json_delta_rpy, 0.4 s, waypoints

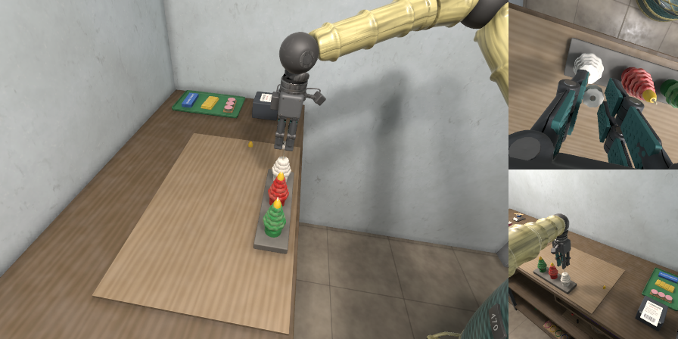R 696 -252 186, 1 1 -100, -27 96 1, 24. Camera 519 374 607, 30 -71 -64, -90 -42 5

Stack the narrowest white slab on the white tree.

{"arm": {"position": {"x": -2.5, "y": -10.8, "z": -2.9}, "rotation": {"roll": -0.3, "pitch": 0.2, "yaw": 0.0}, "grip": 0.14}}
